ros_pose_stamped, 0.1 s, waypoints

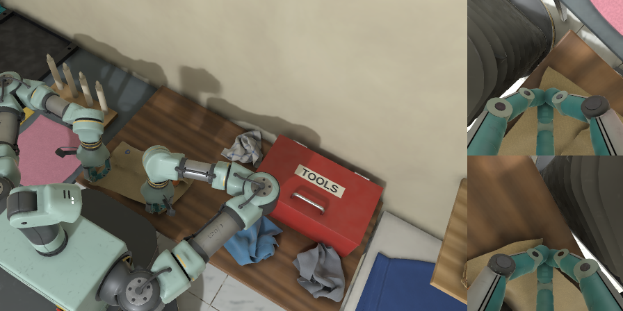R 304 -56 47, -14 1 -99, -48 87 7, 0, tips 0 -3 146, -1 7 147, -11 6 145. L 295 170 47, -19 -3 -98, 34 94 -10, 0, tips 0 7 146, 5 -5 147, -8 -4 146. Base. Camera -85 -412 1232, 49 18 -85, 49 -87 10
right_pose: {position: {x: 0.3037, y: -0.0561, z: 0.0466}, orientation: {x: 0.252, y: -0.965, z: -0.020, w: 0.068}}
right_gripper: {position: 0.0000}
right_thumb: {thumb_x: 0.0000, thumb_y: -0.0029, thumb_z: 0.1464}
right_index: {index_x: -0.0011, index_y: 0.0071, index_z: 0.1468}
right_middle: {middle_x: -0.0115, middle_y: 0.0064, middle_z: 0.1447}
left_pose: {position: {x: 0.2949, y: 0.1696, z: 0.0465}, orientation: {x: -0.177, y: -0.979, z: 0.033, w: 0.093}}
left_gripper: {position: 0.0000}
left_thumb: {thumb_x: 0.0000, thumb_y: 0.0074, thumb_z: 0.1461}
left_index: {index_x: 0.0051, index_y: -0.0046, index_z: 0.1468}
left_middle: {middle_x: -0.0079, middle_y: -0.0042, middle_z: 0.1462}
base: {forward: 0.0000, left: 0.0000, turn_left: 0.000}

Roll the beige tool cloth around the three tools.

right_pose: {position: {x: 0.3037, y: -0.0567, z: 0.0458}, orientation: {x: 0.252, y: -0.965, z: -0.016, w: 0.064}}
right_gripper: {position: 0.0309}
right_thumb: {thumb_x: 0.0000, thumb_y: 0.0213, thumb_z: 0.1290}
right_index: {index_x: -0.0284, index_y: -0.0160, index_z: 0.1182}
right_middle: {middle_x: 0.0148, middle_y: -0.0086, middle_z: 0.1251}
left_pose: {position: {x: 0.2952, y: 0.1701, z: 0.0459}, orientation: {x: -0.180, y: -0.979, z: 0.033, w: 0.088}}
left_thumb: {thumb_x: 0.0000, thumb_y: 0.0043, thumb_z: 0.1446}
left_index: {index_x: 0.0010, index_y: -0.0016, index_z: 0.1442}
left_middle: {middle_x: -0.0023, middle_y: -0.0025, middle_z: 0.1444}
base: {forward: 0.0007, left: -0.0002, turn_left: 0.000}
